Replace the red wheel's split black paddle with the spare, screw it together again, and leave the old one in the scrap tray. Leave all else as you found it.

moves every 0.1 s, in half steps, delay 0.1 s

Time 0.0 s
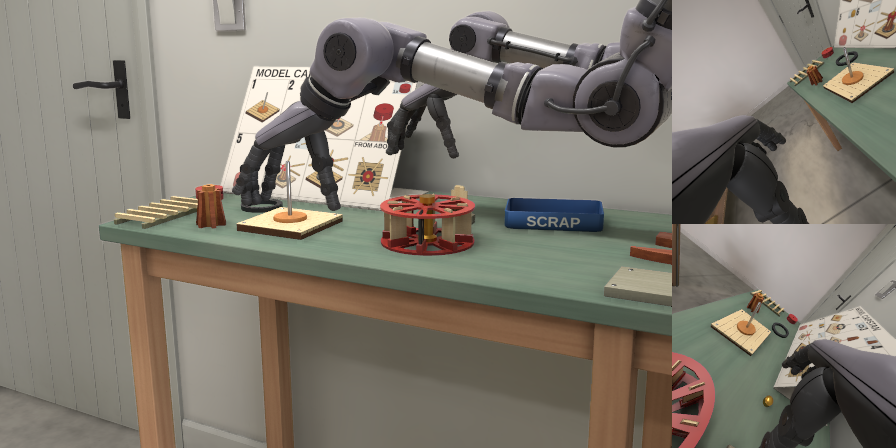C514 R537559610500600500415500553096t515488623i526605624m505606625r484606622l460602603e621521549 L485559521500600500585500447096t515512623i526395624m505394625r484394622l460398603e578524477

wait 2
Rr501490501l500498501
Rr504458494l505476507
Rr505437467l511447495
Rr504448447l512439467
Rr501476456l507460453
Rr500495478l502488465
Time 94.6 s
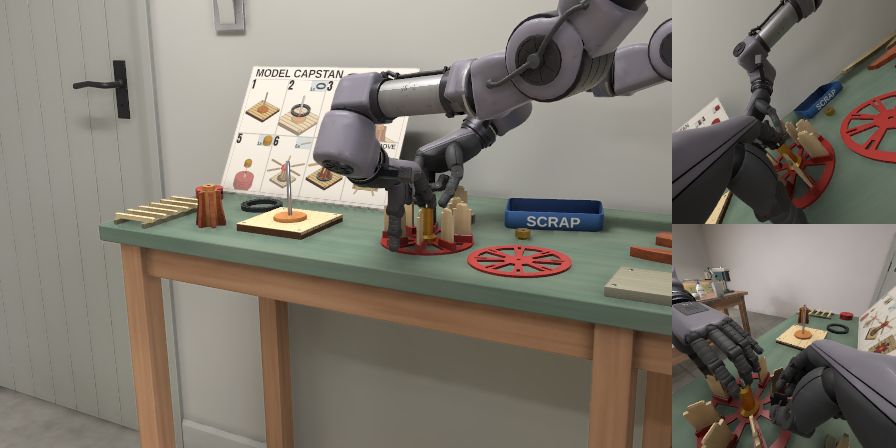C514 R539577587482581444405500530019t515530624i522564625m505564625r489540566l473538560e627516555 L527579560519593530451536421096t515512623i526393624m505391624r484394622l460398603e561512482

L501514498m500503501
L503514500i500502501m500505502
Lm500506502
Li500504501m500507502
Lm500508503
Lm500508503
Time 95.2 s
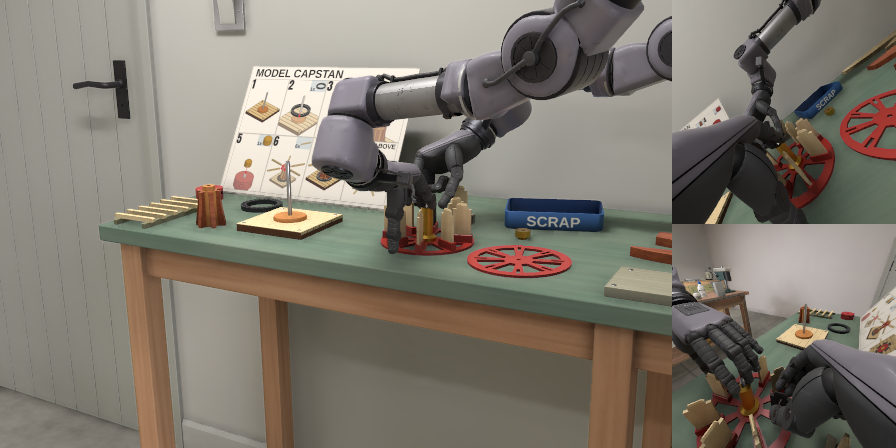C514 R539577587482581444405500530019t515530624i522564625m505564625r489540566l473538560e627516555 L527579560520593532451538422096t515512623i526394624m505391624r484394622l460398603e560512482

Li500503501m500508503
Lm500508502
Lm500508502
Lm500508502
Ri500499500m500499500 L502514497m500509502
R500500500500502497500t500504500i500496500m500496500
Li500501500
R501500498i500495500m500496500
Rt500503500i500495500m500496500 Lm500510502
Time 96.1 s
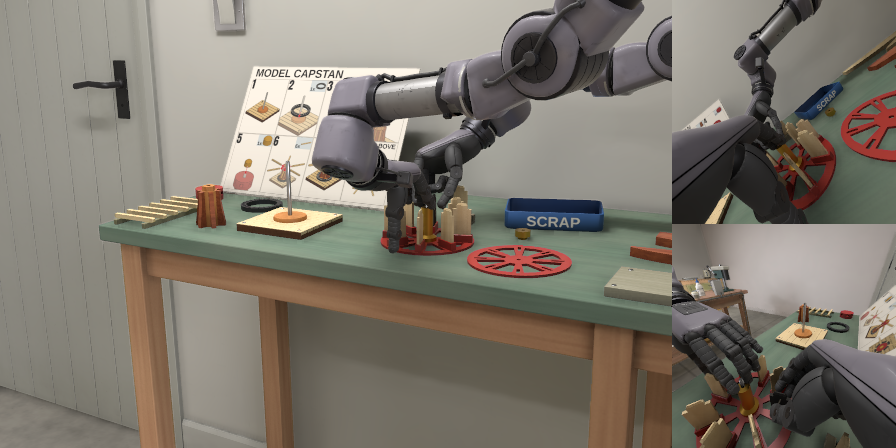C514 R539577587483581444405501531013t515533624i522561625m505561625r489540566l473538560e627516555 L527579560520593532451538422096t515512623i526395625m505392625r484394622l460398603e560512482

Ri500495500m500496500 Lm500510503
Rt500503500i500495500m500495500
Rt500503500i500495500m500495500 Lm500511503
Ri500495500m500495500 Lm500511502
Rt500503501m500496500 Li500500499
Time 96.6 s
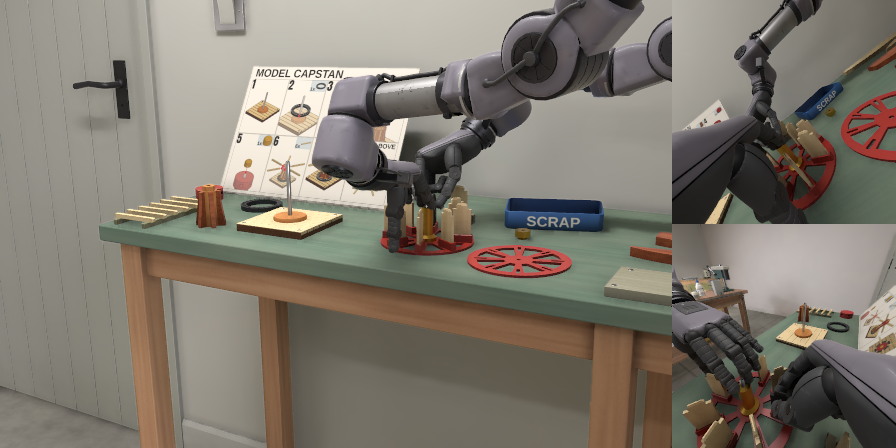C514 R539577587483581444405501531003t515536624i521554626m505554625r489540566l473538560e627516554 L527579561520592532451538422096t515512623i526396625m505392625r484394622l460398603e560512482

Rt500505498i500497498m500498498r500500499l500500499
R500496500t502519492i499491495m500492495r500500497l500500498 Li500499499m500511502
R501492498t504531485i499485493m500487492l500500497
R500488500t504532483i499483492m500485491r500500497 Li500498499
R502488501t505530484r500500497l500500498 Lm500512502
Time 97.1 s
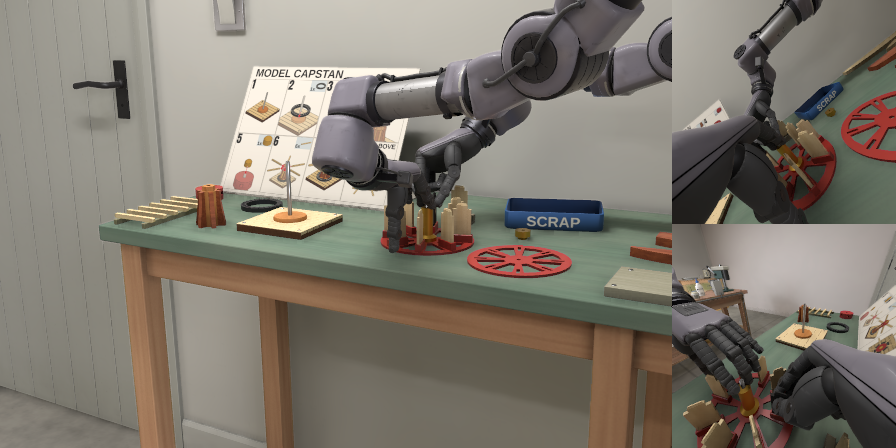C514 R539576587483581444405501531000t515539623i521552625m505552625r489540564l473538557e627516554 L527579561520592532451538422096t515512623i526396625m505393625r484394622l460398603e560512482

R502488501t505530484m500485491r500500497l500500498 Li500497498
R503486500t505530485i499482492r500500497l500500498
R501488498r500500497l500500498 Li500496498
R501490498 Li500495498
Rr500501497l500501498 Lm500513502
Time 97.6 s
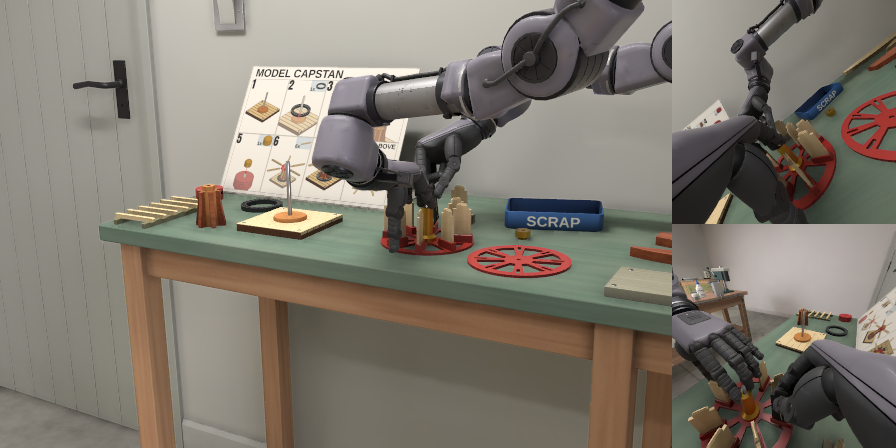C514 R539572587483581444405501531000t515540623i521552625m505552624r489540559l473538555e628517553 L527579561520592532451538422096t515512623i526395624m505392625r484394622l460398603e560512482

Li501495498
Li500496498
Rr500501499l500501498 Li500496498m500514502
R500498500 L504510498i500499500
R500488500 L509492509i500501500
R501474498 L513470516m500514502
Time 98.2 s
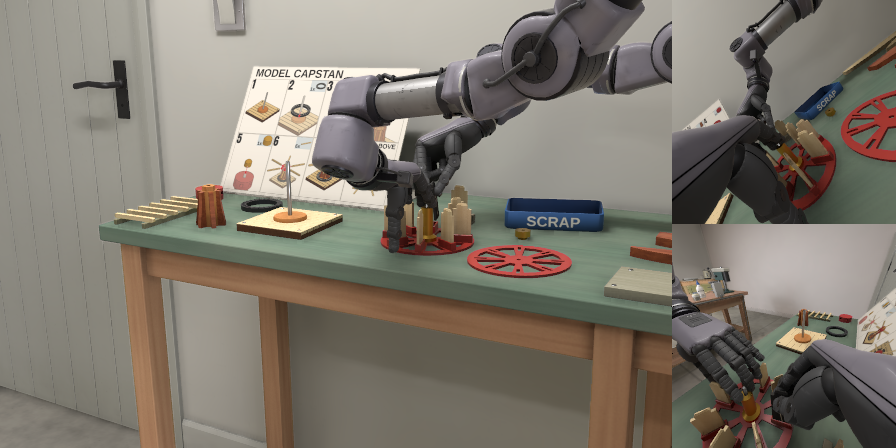C514 R539572587483581444405501531000t515540623i521552625m505552624r488542556l472539551e628517553 L527579561520593532451537421096t515512623i526393624m505394625r484394622l460398603e561512482

R501460498 L510456514
R500450500 L501448506m500495499
R498448499 L497436493m500489499
R500448500 L495422479497496500500m500489499
R500462500 L487436452491474499500m500494499
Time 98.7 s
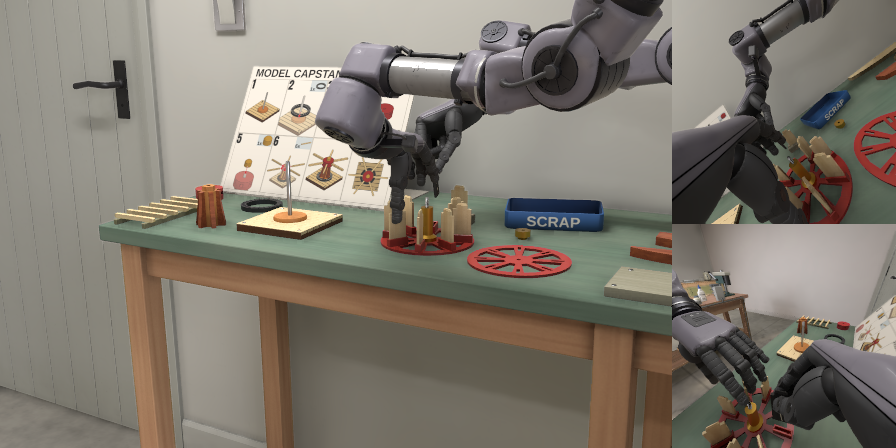C514 R539559587483581444405501531000t515540623i521552625m505552624r488542556l472539551e629518551 L528564562518594530451535420096t515512623i526394624m505398626r484394622l460398603e568516480

R500474500 L480454425486450500500
R501488498 L477472401482438497500m500499499
R500494500 L473480393481436496500
Ri498481491m500485492r500501499l500501499 L468484389480436498500
L469486388481434499500
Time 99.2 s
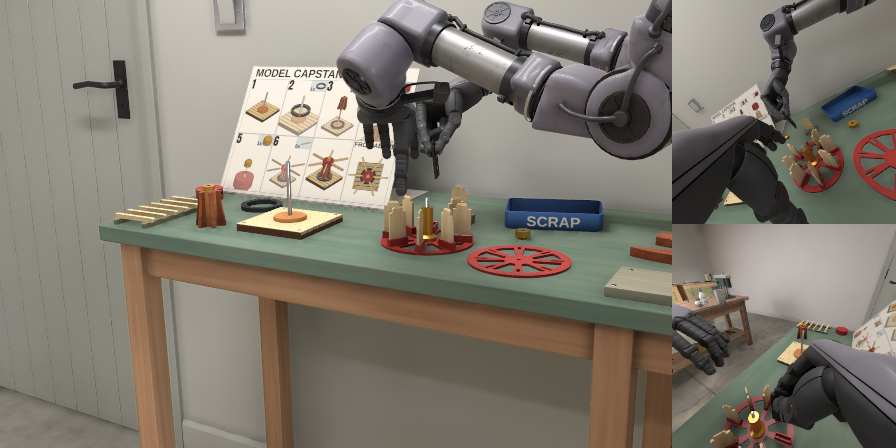C514 R539554587483581444405501531000t515540623i521552625m505552624r488542556l472539551e629518551 L522554538507597521496522402096t515512623i526394624m505394625r484394622l460398603e583528461

L469486388481434499500
L468486386480434498500
R500500500 L469486395481438499500
L473490407483444500500
L479492429486458500500
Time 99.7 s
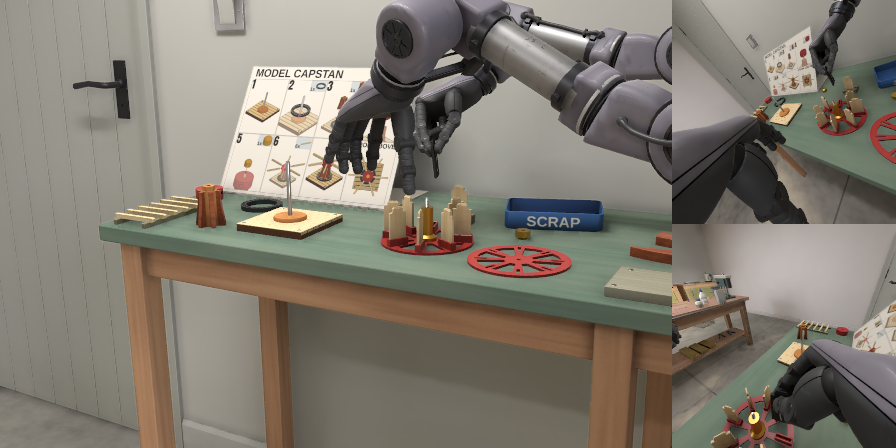C514 R539554587483581444405501531000t515540623i521552625m505552625r488543555l472540550e629518551 L514550508500600507552506415096t515512623i526394624m505394625r484394622l460398603e590531445

L485496455490474500500
L492498477493486500500
hold
L498500499
hold
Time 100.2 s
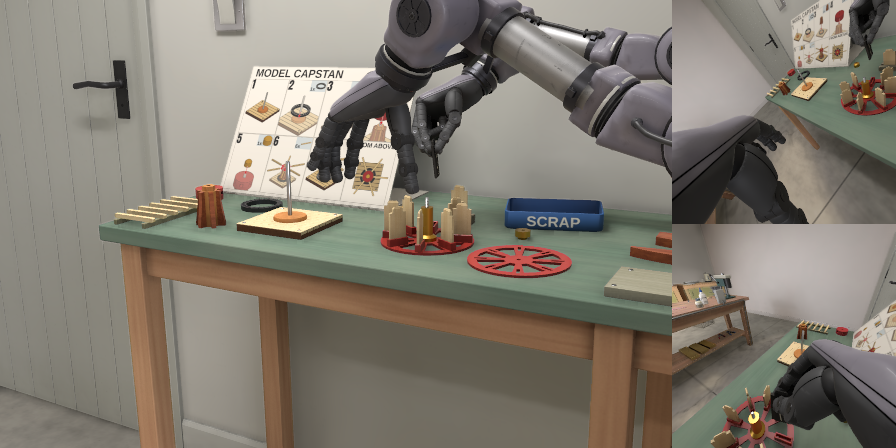C514 R539554587483581444405501531000t515540623i521552625m505552625r488543555l472540550e629518551 L511549500500600500567500426096t515512623i526394624m505394625r484394622l460398603e590531443

hold
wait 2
B500504503
B501514513
B502529526
B502543538
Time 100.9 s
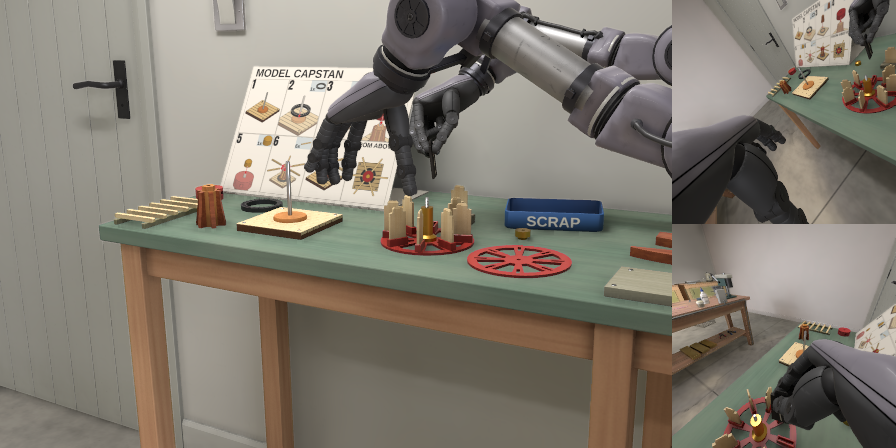C514 R534554582484581444404501528000t515539623i521552625m505552625r488543555l472540550e622518546 L508549494500600500569500427096t515512623i526394624m505394625r484394622l460398603e587531437

B502552547
Rt506530485 B502557552
B502558552
B502553546
B502544539
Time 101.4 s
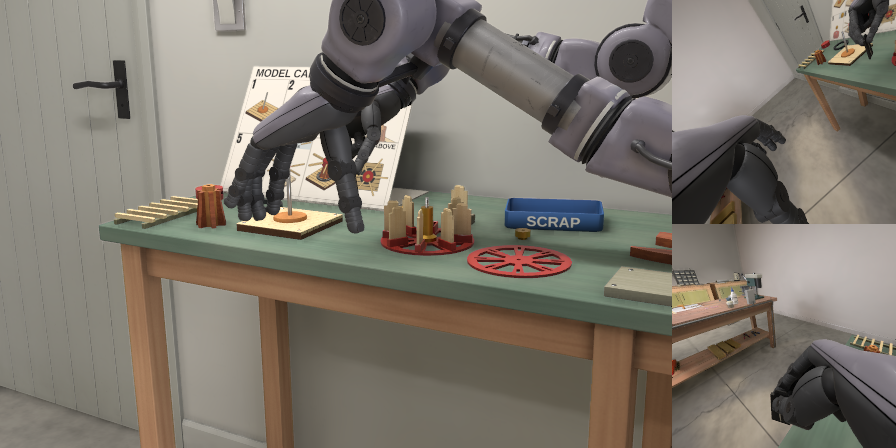C514 R498554538495581441401501510000t516539623i521552625m505551625r488543555l472540550e591518518 L488549446500600500581500441096t515512623i526394624m505394625r484394622l460398603e577531404

B502533530
B501517517
hold
hold
hold
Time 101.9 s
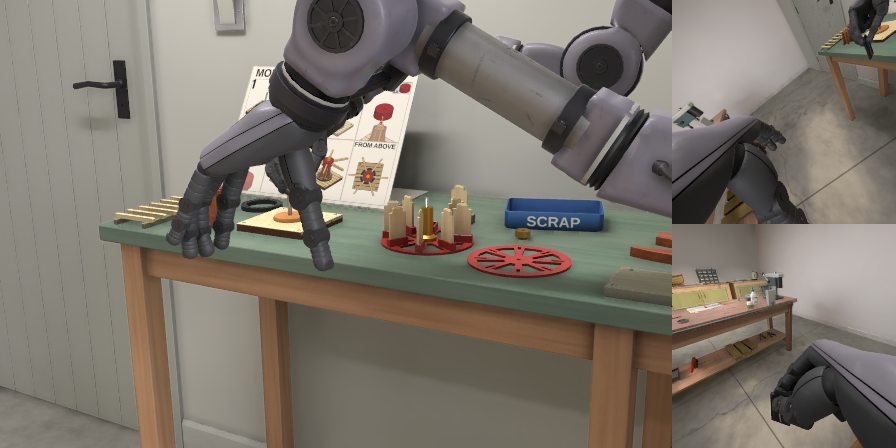C514 R486554518499581442400501503000t516539623i521552625m505551625r488543555l472540550e582518509 L484549426500600500585500447096t515512623i526394624m505394625r484394622l460398603e575531394

hold
hold
hold
R515500510502500497500
R534500521505500493500
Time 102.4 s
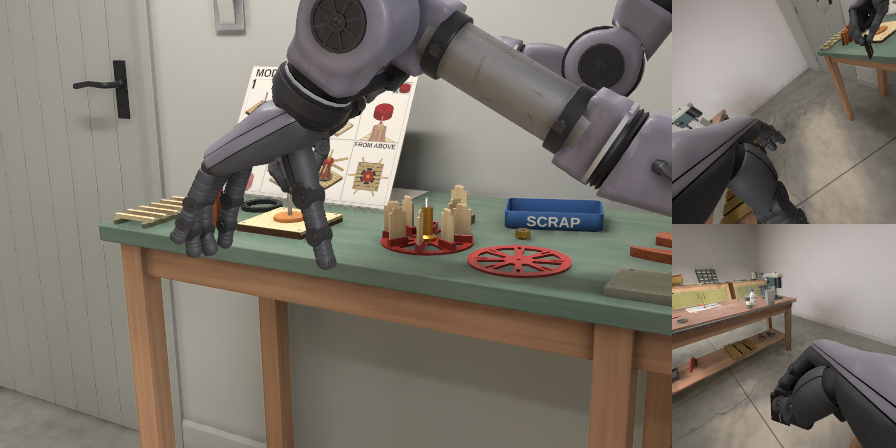C514 R487554519499581442400501503000t516539623i521552625m505551625r488543555l472540550e583518509 L484549427500600500585500447096t515512623i526394624m505394625r484394622l460398603e575531394

R555502537508500489500
R571502548510498485500
R583500556512498484500t504530485i498480490m500487492
R590500559513498482500
R590502559512498479500
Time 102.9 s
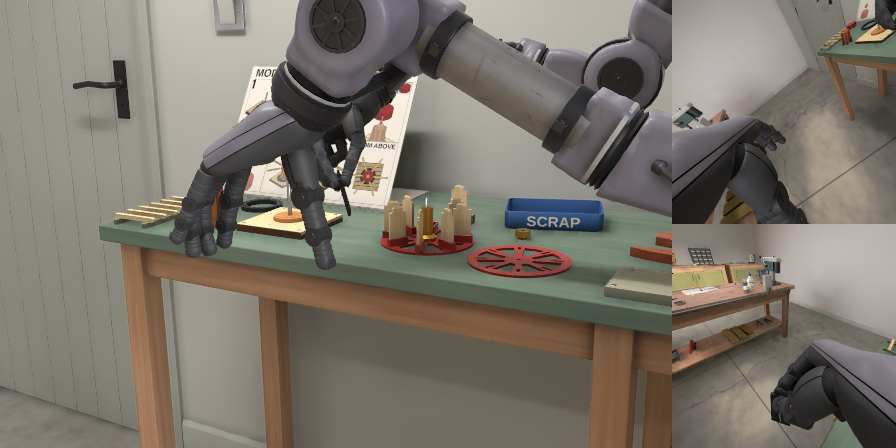C514 R505554531509586449401513503000t516539623i521552625m505551625r488543555l472540550e595523516 L484549427500600500585500447096t515512623i526394624m505394625r484394622l460398603e575531394

R589502558511498481500
R589502561511496481500
R589502561512498479500
R588502560514498480500
R589502558513498482500
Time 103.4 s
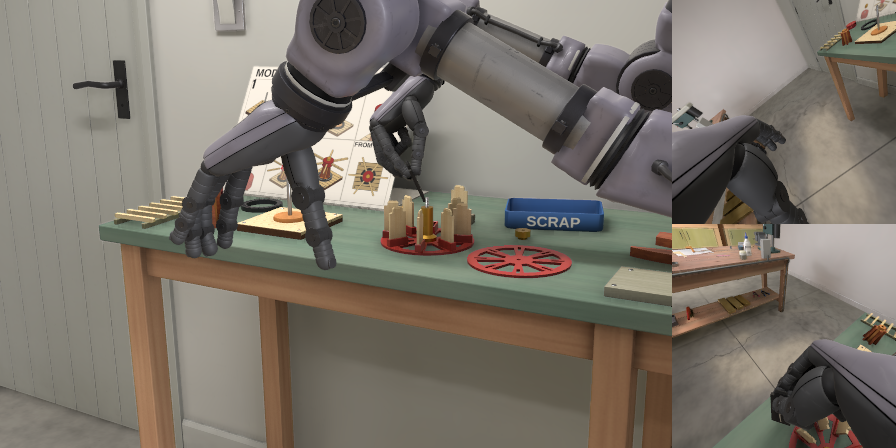C514 R530555548526588460405530505000t515539623i521552625m505551625r488543555l472540550e610524528 L484549427500600500585500447096t515512623i526394624m505394625r484394622l460398603e575531394

R590502559513498482500
R589502558511498481500
R589504558511498481500
R588504560513498482500
R588502560514498480500
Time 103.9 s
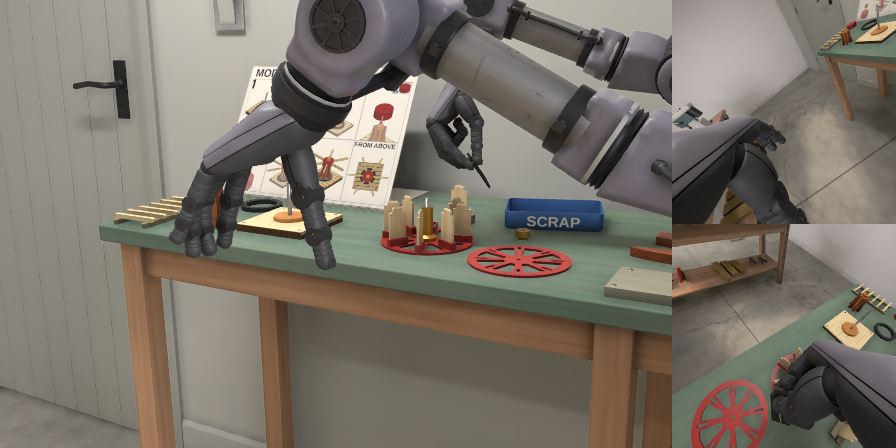C514 R555556565541586471411545507000t515539623i521552625m505551625r488543555l472540550e629519542 L484549427500600500585500447096t515512623i526394624m505394625r484394622l460398603e575531394

R590502559514498480500
R589504558513498482500
R587506557511498481500
R587510557512498479500
R581520552513498482500
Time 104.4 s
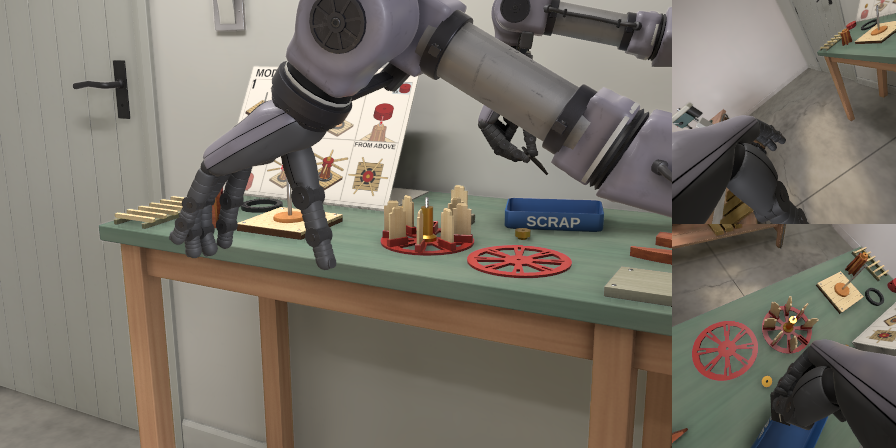C514 R581557581557580482420559512000t515539623i521552625m505551625r488543555l472540550e646508553 L484549427500600500585500447096t515512623i526394624m505394625r484394622l460398603e575531394

R560538540509500487500
R539554525505500493500
R515550510
R503536502
R500520500
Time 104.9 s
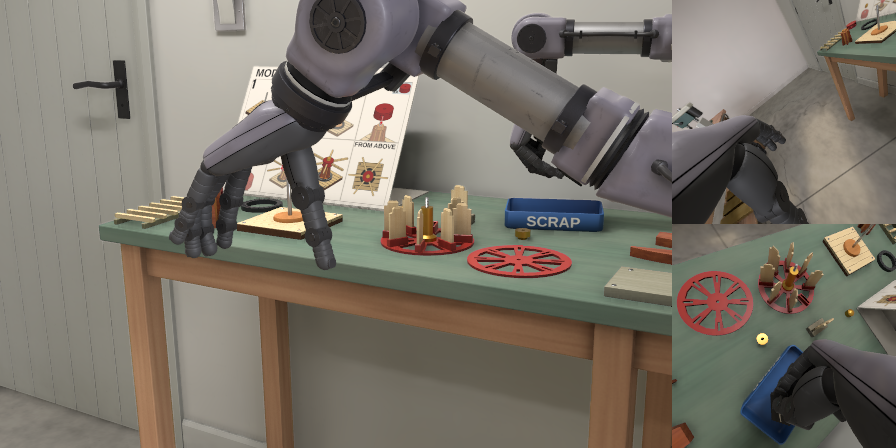C514 R593567589563576486425564515000t515539623i521552625m505551625r488543555l472540550e649509551 L484549427500600500585500447096t515512623i526394624m505394625r484394622l460398603e575531394

R500508500
R500502500
hold
hold
R500500500
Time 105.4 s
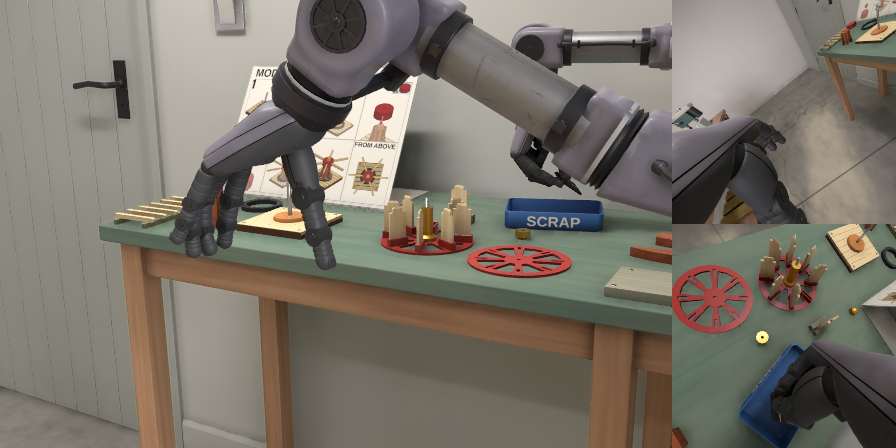C514 R592569589563577487425564515000t515539623i521552625m505551625r488543555l472540550e648510550 L484549427500600500585500447096t515512623i526394624m505394625r484394622l460398603e575531394

hold
hold
R503512502
R508524503
R506532502
R503534502
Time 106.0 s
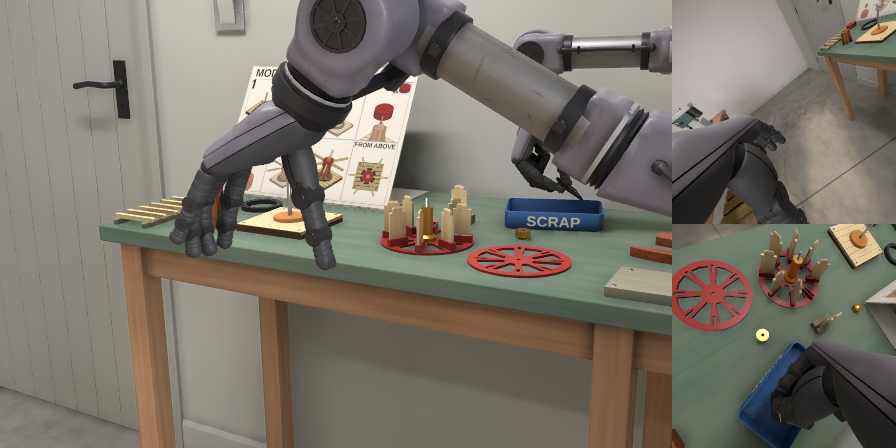C514 R594574590563577487425564515000t515539623i521552625m505551625r488543555l472540550e647511549 L484549427500600500585500447096t515512623i526394624m505394625r484394622l460398603e575531394

R500532500503500500500
R498526499t503523490i499484493m500490495
R497518500t501508497i500495498m500496498
R496508502t500499500i500501500m500501500
R493504503
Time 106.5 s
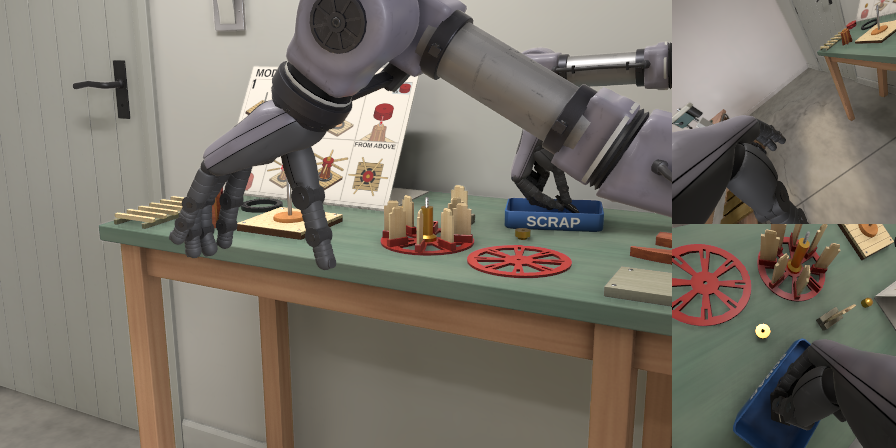C514 R593580590563577487425564516000t515538624i521553626m505552625r488543555l472540550e644515546 L484549427500600500585500447096t515512623i526394624m505394625r484394622l460398603e575531394

R492502501i500501500m500501500
R492502501t500500499i500501500
R494504501t500498500i500503500m500503500
Rt500493500i501509499m500509499r500499503l500499503
Rt500489501i501511500m500512500r500499505l501498505
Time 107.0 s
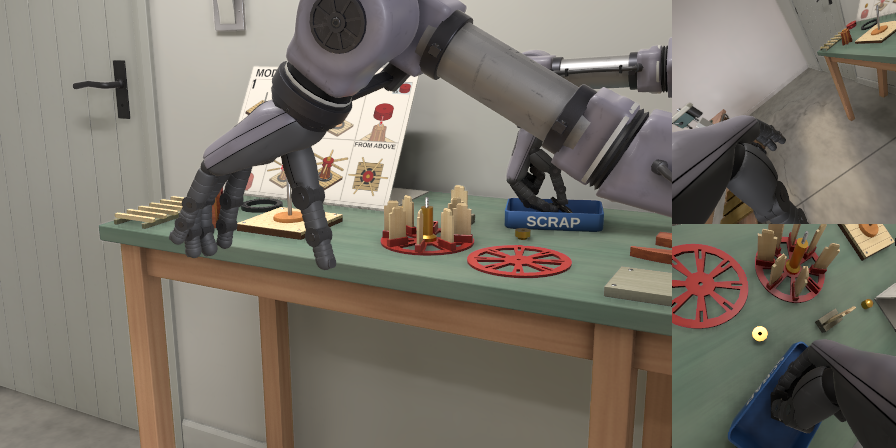C514 R591581590563577487425564516007t515535623i521557625m505556625r488543556l472540551e642516545 L484549427500600500585500447096t515512623i526394624m505394625r484394622l460398603e575531394

Rt500490501i501510500m500511500r500499505l501497506
Rt500495500r500499505l500498505
Rt500499500r500499505l500500504
R497492500r500499505
R492480501l500500502
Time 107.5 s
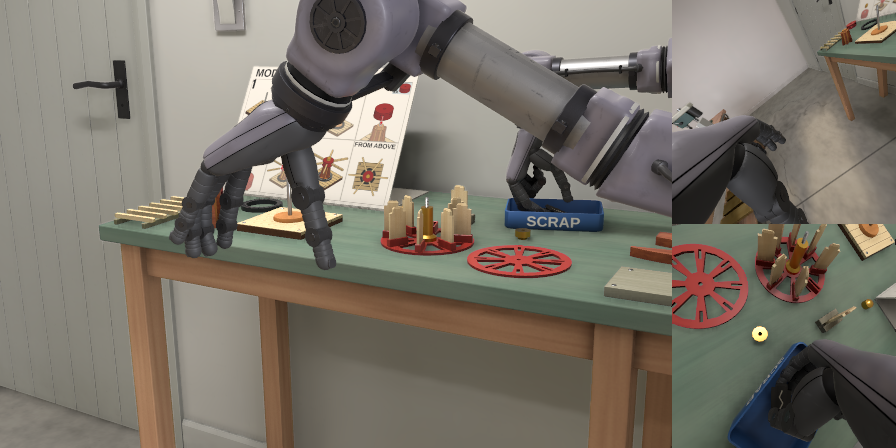C514 R591580590563577488425564516026t515526624i522567626m505567625r489541564l473538558e642516545 L484549427500600500585500447096t515512623i526394624m505394625r484394622l460398603e575531394

R488470504i500499500
R488464504t500507499i500496499m500497499l500500499
R489454502t500501500i500498500m500499500l500500501
R490446503t500503500i500497500m500498500l500501500
R490450503500508503500t501511497i500494499m500495499r500500498l500500499
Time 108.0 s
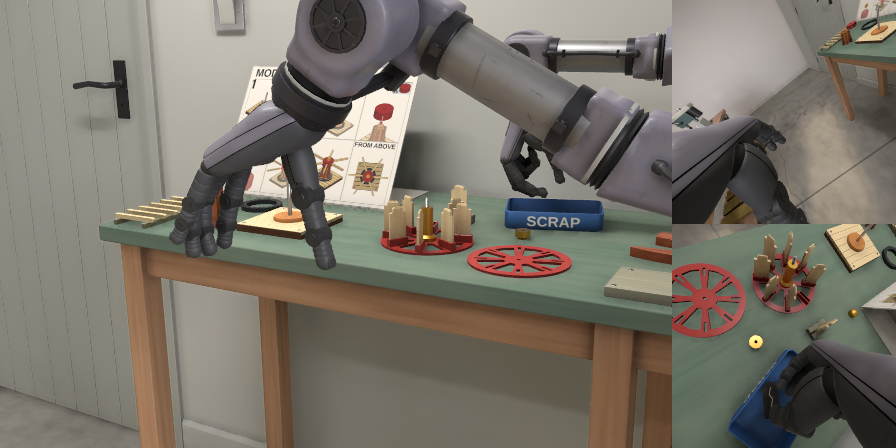C514 R588569591563577488425564516021t515529624i522565625m505566625r489540566l473538560e642512549 L484549427500600500585500447096t515512623i526394624m505394625r484394622l460398603e575531394

R488464506506524509500t500499500i500500499m500500501r500499500l500499500
R485480507511540515500i500503500m500501501r500500501l500499500
R480486508516552519500t499493502l500500501
R474488509517558522500i500502501
R469492510518558523500
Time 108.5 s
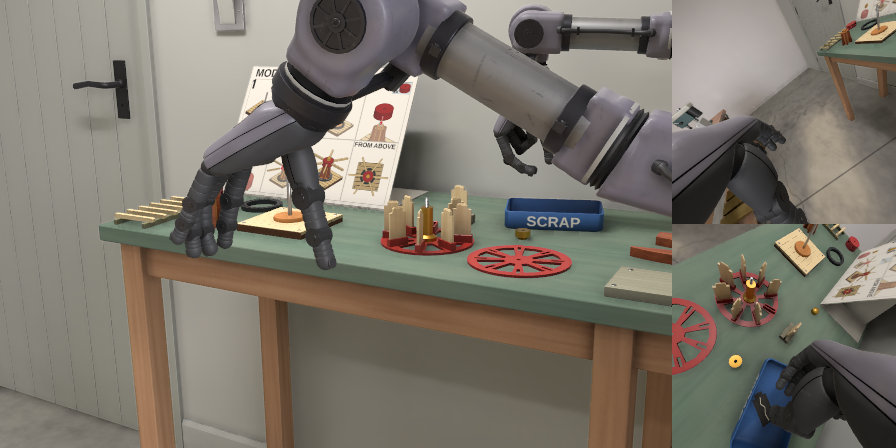C514 R582563593544586476430550550022t515528624i522566625m505565625r489540566l473537559e650507553 L484549427500600500585500447096t515512623i526394624m505394625r484394622l460398603e575531394

R467496509518562523500
R465498507518562523500
R468498507518560523500
R469500505518560523500
R469500505520560524500
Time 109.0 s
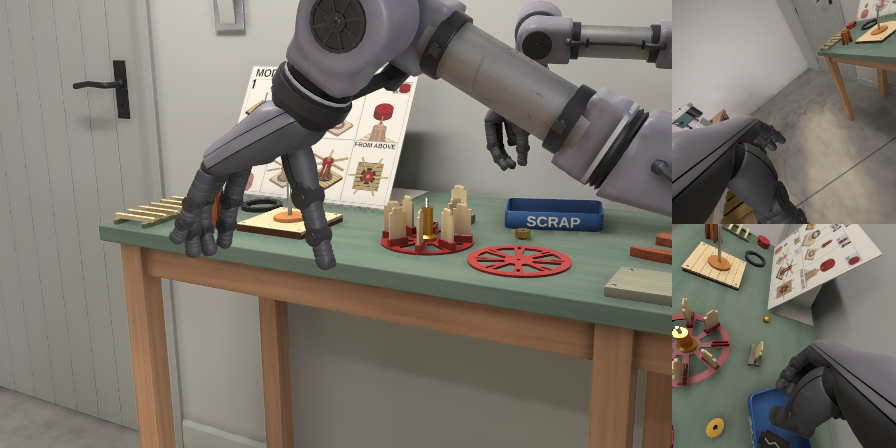C514 R572562595510597476463526589022t515528624i522565625m505565626r489540566l473538560e650512546 L484549427500600500585500447096t515512623i526394624m505394625r484394622l460398603e575531394

R467500506518560523500
R467502506518562523500
R465504505519560521500
R466506503519560521500
R470510501518560523500
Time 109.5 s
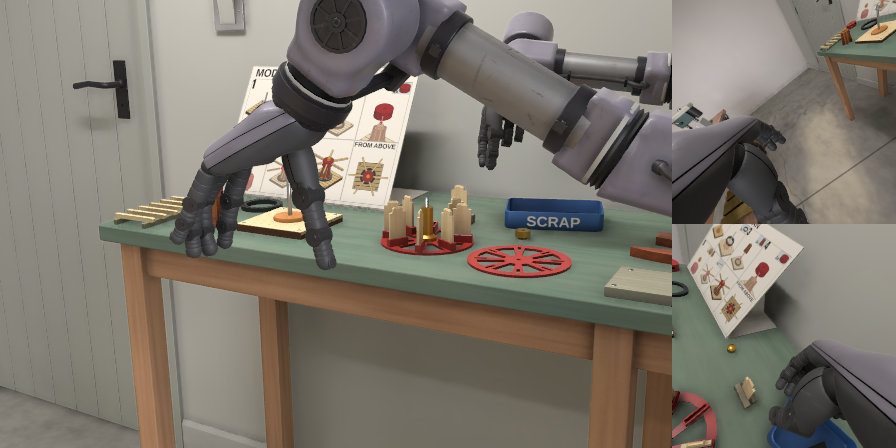C514 R562563597481598497515506599022t515528624i522565625m505565626r489540566l473538560e638524531 L484549427500600500585500447096t515512623i526394624m505394625r484394622l460398603e575531394

R474514502518554520500
R480518501516544516500
R484520501509530511500
R492520501
R496516502502504501500
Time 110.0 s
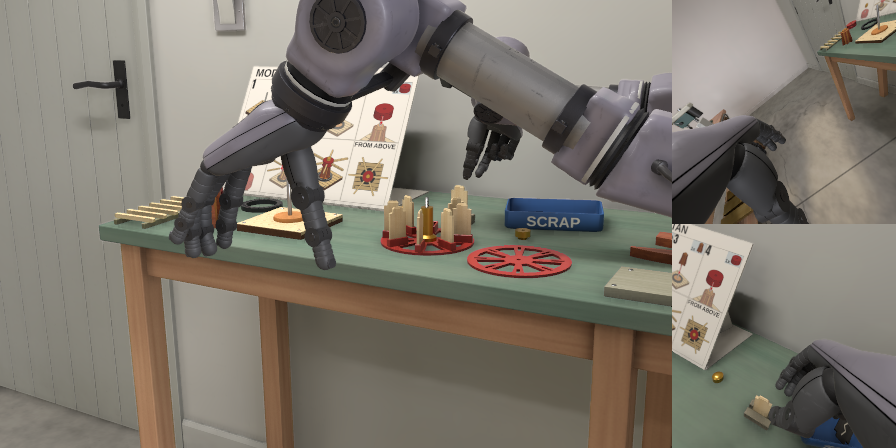C514 R556567598470594515547501588022t515528624i522565625m505565626r489540566l473538560e627528522 L484549427500600500585500447096t515512623i526394624m505394625r484394622l460398603e575531394

R500510500
hold
hold
hold
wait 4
R491506509500504500500
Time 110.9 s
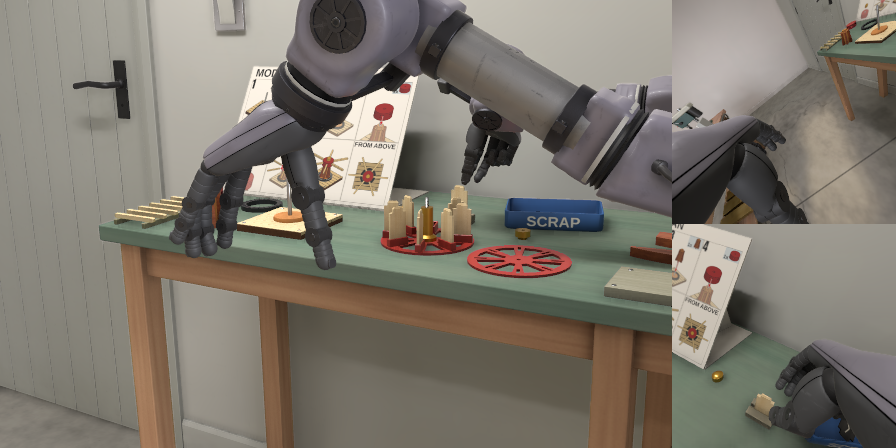C514 R556568598470594516547500588022t515528624i522565625m505565626r489540566l473538560e627528521 L484549427500600500585500447096t515512623i526394624m505394625r484394622l460398603e575531394

R481510516500508500500
R478514517500510500500
R486518512500508500500
R493522507500506500500
R496524502t500503500i500498500m500498500
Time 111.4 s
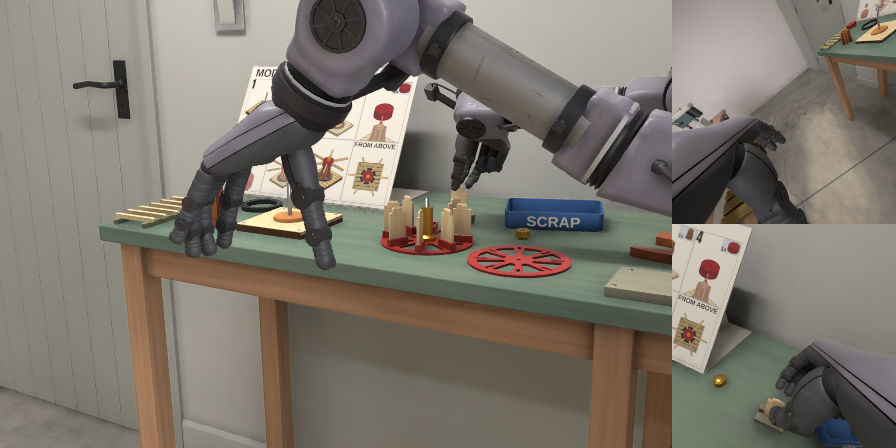C514 R553573602471594518554500584022t515528624i522565625m505565626r489540566l473538560e619527523 L484549427500600500585500447096t515512623i526394624m505394625r484394622l460398603e575531394

R500524500t500506500i499495500m500495500
R501520498i499495500m500494500
R500512500t500505500i499494500m500494500
R500504500t500505500i499494500m500494500
Rt500505500i499494500m500494500
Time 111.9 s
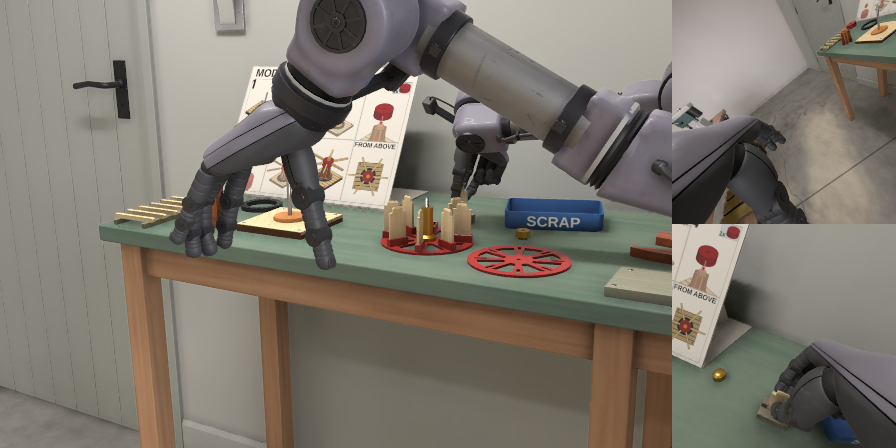C514 R552577601471594518554500584008t515535625i521558626m505558626r489540566l473538560e618527522 L484549427500600500585500447096t515512623i526394624m505394625r484394622l460398603e575531394

Rt500505500i499494500m500494500
Rt500505500i499494500m500494500
Rt500505498i500497498m500497498
Rt502516493i499492496m500493495r500500497l500500498
Rt503526488i499488494m500489493
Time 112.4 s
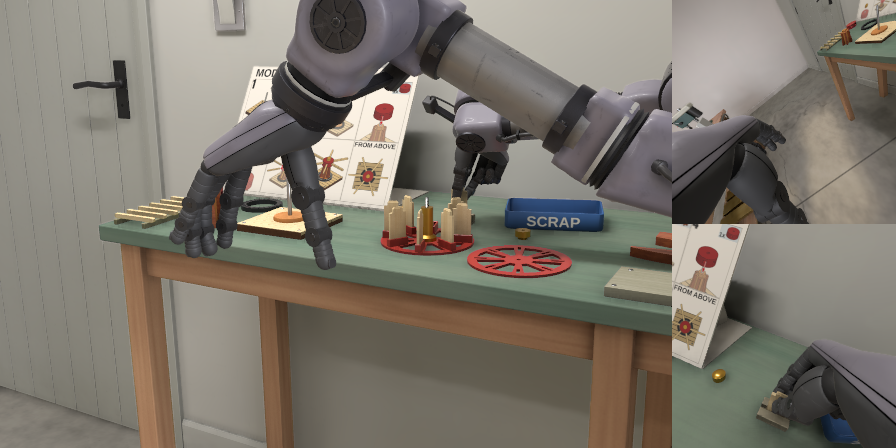C514 R553577601471594518554500584000t515539624i521553625m505553625r489540566l473538559e618527522 L484549427500600500585500447096t515512623i526394624m505394625r484394622l460398603e575531394

Rt504528487i499486494m500488493r500500497l500500497
Rm500487493r500500497
R500498500t504526488r500500497l500500498
R500490500r500500497l500500498
R500482500r500500497l500500498
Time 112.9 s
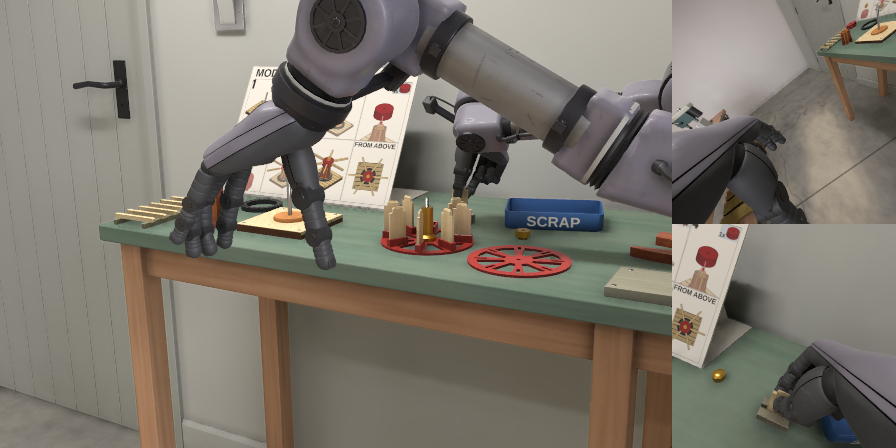C514 R553576602471594518554500584000t515540624i521553625m505553625r489540561l473538556e618527522 L484549427500600500585500447096t515512623i526394624m505394625r484394622l460398603e575531394

R500476500
R500466500r500501497l500501498
R500446500
R498430499
R495440497500494500500r500501499l500501498
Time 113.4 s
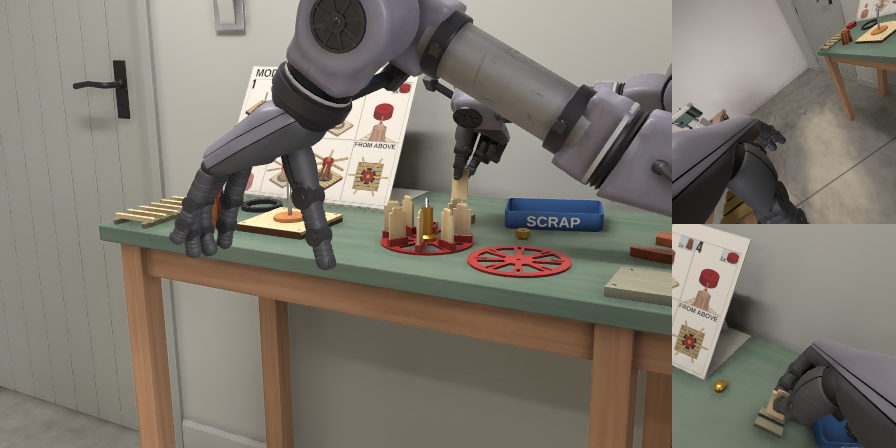C514 R553564601471594518554500584000t515540624i521553625m505553625r488541557l473538553e620527524 L484549427500600500585500447096t515512623i526394624m505394625r484394622l460398603e575531394

R491458491500486500500
R493474490500464500500
R490484490500444500500
R490492490500434500500
R485496487500432500500
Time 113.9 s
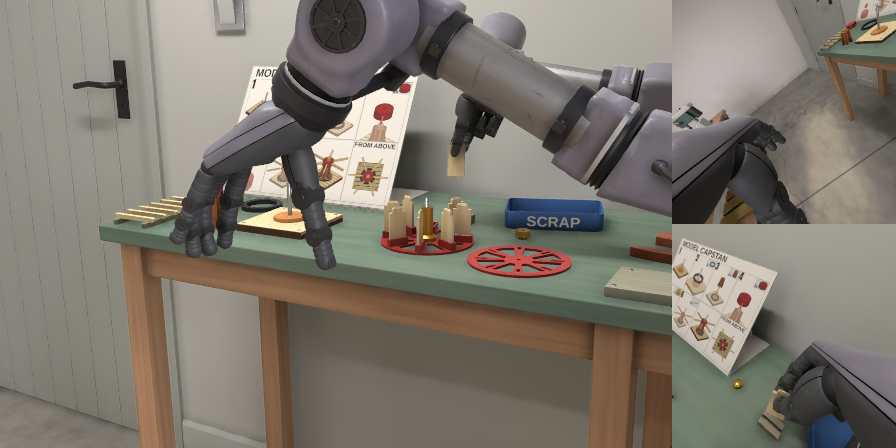C514 R550557598467594506519500598000t515540624i521553625m505553625r488542556l472539551e630526527 L484549427500600500585500447096t515512623i526394624m505394625r484394622l460398603e575531394

R483498486500432503500
R483498486500430503500
R483500486499432502500
R482500485499432502500
R482500485499432502500
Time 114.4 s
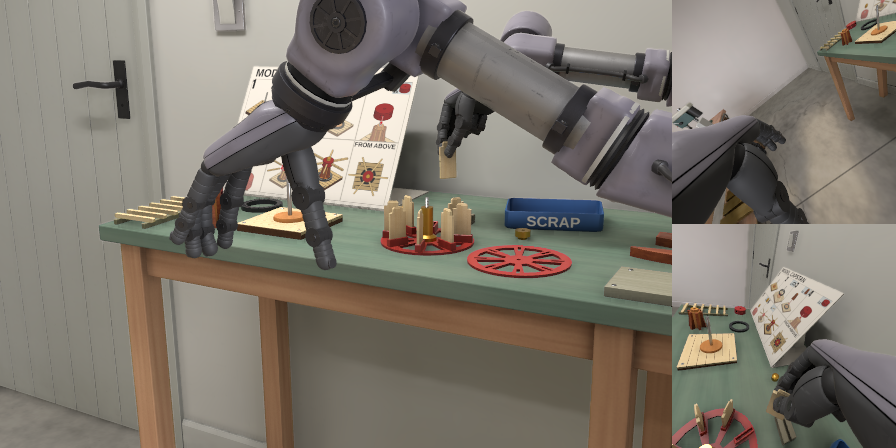C514 R545557593469594486457500590000t515540624i521553625m505553625r488542556l472539551e642520538 L484549427500600500585500447096t515512623i526394624m505394625r484394622l460398603e575531394

R482500485499432502500
R479500485499432502500
R479502485500432500500
R482506487500432500500
R485512490499438502500
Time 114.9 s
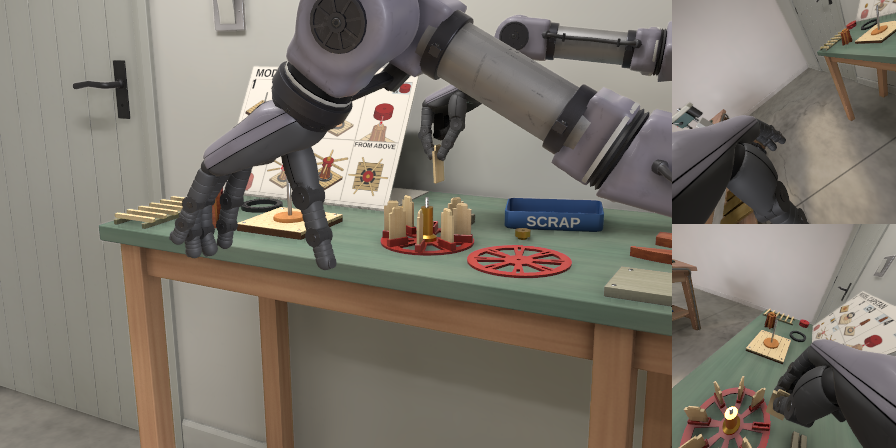C514 R541557588484594470412500547000t515540624i521553625m505553625r488542556l472539551e640513549 L484549427500600500585500447096t515512623i526394624m505394625r484394622l460398603e575531394

R489526492499460502500
R492540494499484502500
R497548493
R500546497
R499536502
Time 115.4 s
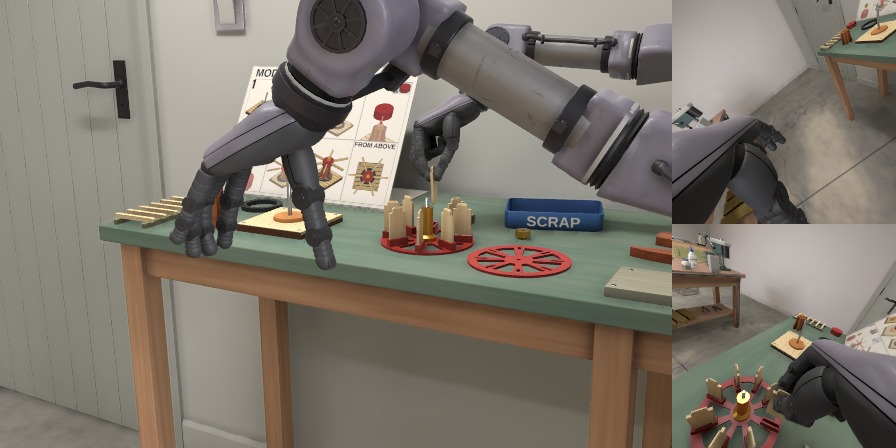C514 R539568587489594467405499530000t515540624i521553625m505553625r488542556l472539551e633515548 L484549427500600500585500447096t515512623i526394624m505394625r484394622l460398603e575531394

R499526502
R500516500
hold
hold
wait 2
Rt505526488i499485493m500488494r500501499l500501499
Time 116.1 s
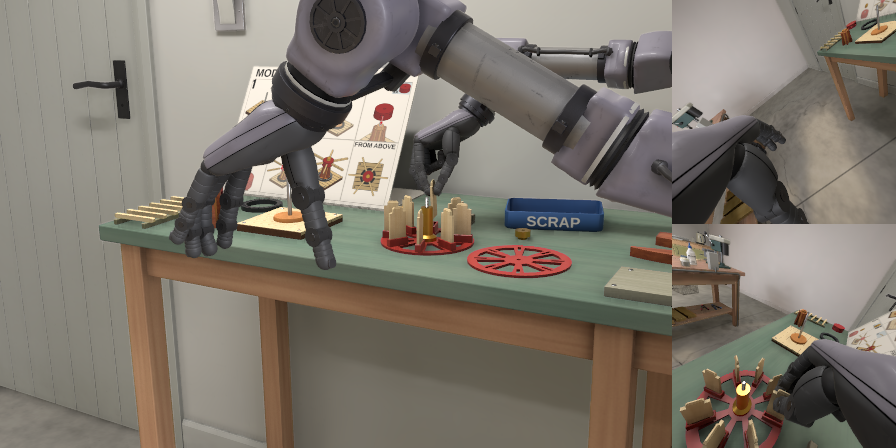C514 R539571587489594467405499530000t515540624i521553625m505553625r488542556l472539551e631516546 L484549427500600500585500447096t515512623i526394624m505394625r484394622l460398603e575531394

hold
hold
hold
R500502500
R503504500502496504500
R503508500504492508500
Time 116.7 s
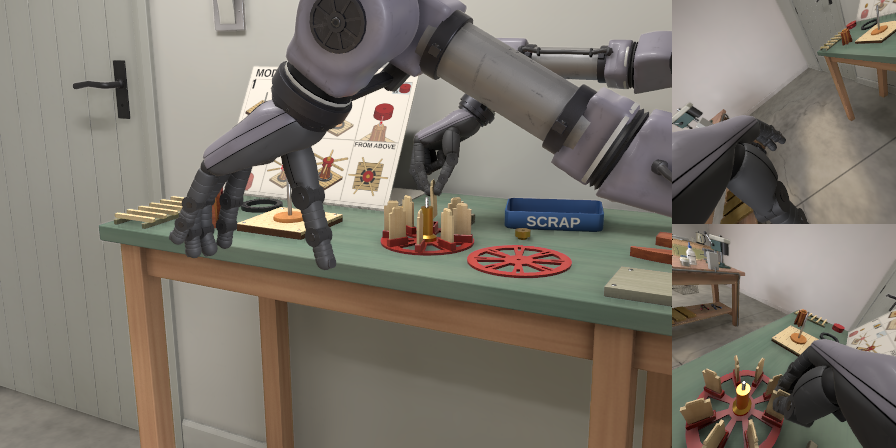C514 R539572587488594467405499530000t515540624i521553625m505553625r488543556l472540550e631516546 L484549427500600500585500447096t515512623i526394624m505394625r484394622l460398603e575531394

R503510500505494506500
R501510498
R501510498
R500510500
R499508502
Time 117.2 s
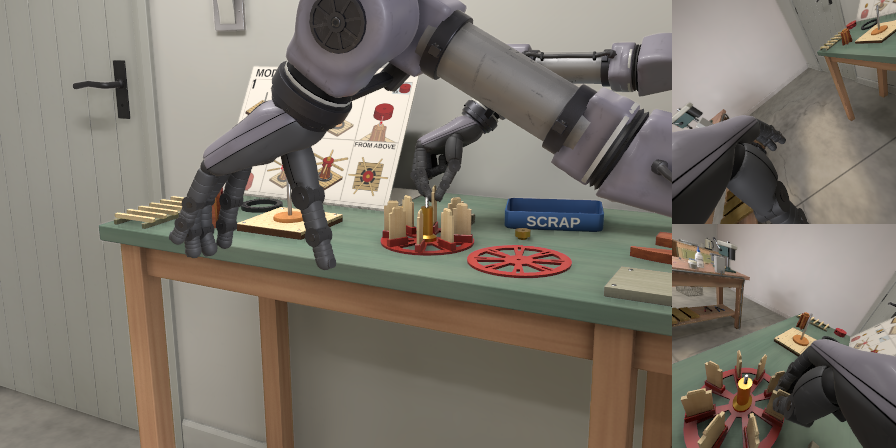C514 R540574587486594470404494527000t515540624i521553625m505553625r488543556l472540550e632516546 L484549427500600500585500447096t515512623i526394624m505394625r484394622l460398603e575531394

R500508500
hold
hold
R500502500
hold
hold
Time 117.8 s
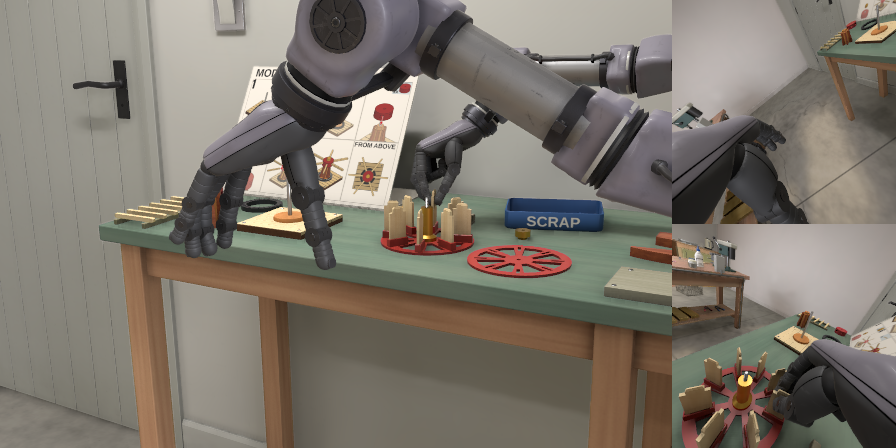C514 R539575587486594470404494527000t515540624i521553625m505553625r488543556l472540550e631516546 L484549427500600500585500447096t515512623i526394624m505394625r484394622l460398603e575531394

R503504500t504525489i499486494m500489494
R503508500
R503510500
R502510501
R503510502t504524489
